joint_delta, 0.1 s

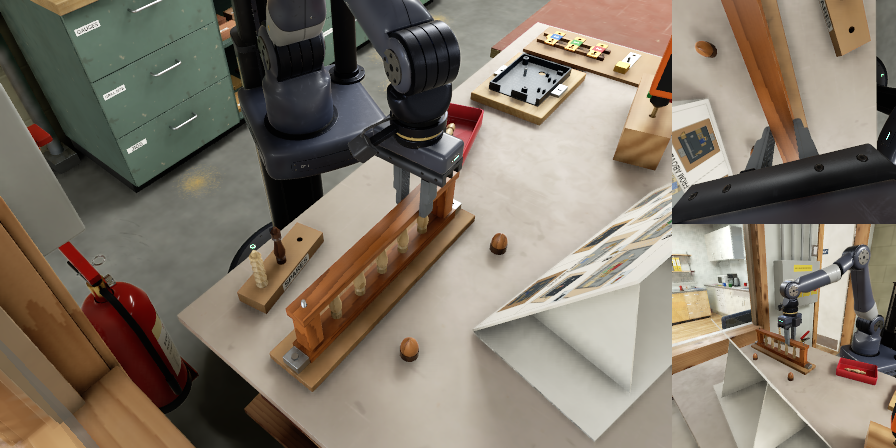R joints -4 32 73 0 75 -115, 542 36 1026, -1 1 -100, -87 -48 0, 29. Torso joints 487. Camera 1033 -223 1561, -67 19 -72, 34 94 -7

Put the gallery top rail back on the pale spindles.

R497503509495486503471
